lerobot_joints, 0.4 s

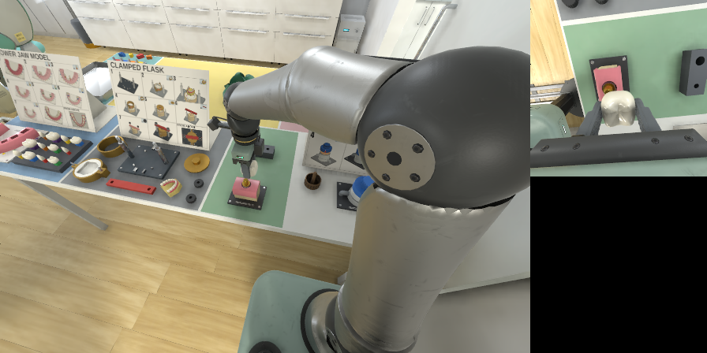R joints -37 12 6 109 -2 59 135, 371 299 139, 1 -1 -100, 100 -1 1, 49. Torso joints 452. Camera 4 167 605, 59 13 -80, 22 -98 0
{"j1.pos": -36.9, "j2.pos": 12.4, "j3.pos": 6.3, "j4.pos": 108.6, "j5.pos": -2.3, "j6.pos": 59.1, "j7.pos": 134.7, "grip.pos": 44, "t1.pos": 451.5}

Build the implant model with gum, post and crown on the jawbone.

{"j1.pos": -38.5, "j2.pos": 12.7, "j3.pos": 7.3, "j4.pos": 111.0, "j5.pos": -2.4, "j6.pos": 56.9, "j7.pos": 136.5, "grip.pos": 32, "t1.pos": 451.6}
